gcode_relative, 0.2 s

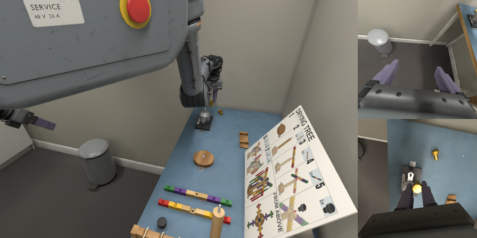R 228 -651 126, 0 0 -100, -64 -77 0, 24. L 508 84 180, 13 -62 -77, -94 -33 11, 94. Camera -340 95 587, 64 -56 -53, -67 -74 -3

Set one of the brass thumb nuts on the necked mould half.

T1 G91 G1 X18.5 Y5.5 Z-9.2 A0.0 B0.0 C0.0 S0.3
